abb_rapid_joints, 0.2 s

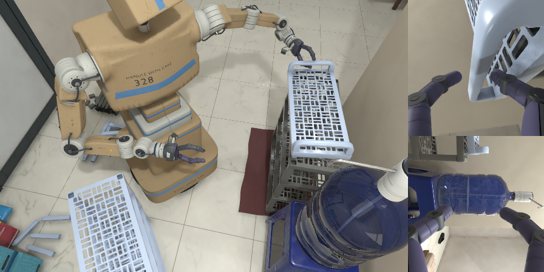R joints 16 28 -56 112 10 -5 21, 419 -2 665, 67 74 0, 0 0 100, 60, tips 0 -38 146, 0 38 146. L joints -29 59 44 37 -46 69 22, 276 729 671, 99 -9 -8, -8 5 -100, 36, tips 0 27 146, 0 -26 146. Torso joints 233. Camera 872 -267 1588, -47 29 -83, 54 84 -1
T_ROB_R: MoveAbsJ [16.5,28.0,-56.1,111.6,9.8,-5.0,20.8], vmax, fine, tool0;
T_ROB_R: g_MoveTo 59.9;
T_ROB_R: Set_thumb [0.0,-38.4,146.1];
T_ROB_R: Set_index [0.0,38.1,146.3];
T_ROB_L: MoveAbsJ [-29.5,58.5,43.5,37.3,-45.7,69.0,21.8], vmax, fine, tool0;
T_ROB_L: g_MoveTo 35.9;
T_ROB_L: Set_thumb [0.0,26.6,145.7];
T_ROB_L: Set_index [0.0,-25.9,146.4];
Set_torso [233.4];

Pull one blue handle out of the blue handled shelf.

T_ROB_R: g_MoveTo 60.4;
T_ROB_R: Set_thumb [0.0,-38.8,146.7];
T_ROB_R: Set_index [0.0,38.3,146.4];
T_ROB_L: MoveAbsJ [-29.5,58.5,43.6,37.3,-45.7,69.0,21.8], vmax, fine, tool0;
T_ROB_L: g_MoveTo 27.1;
T_ROB_L: Set_thumb [0.0,22.6,145.7];
T_ROB_L: Set_index [0.0,-20.9,146.4];
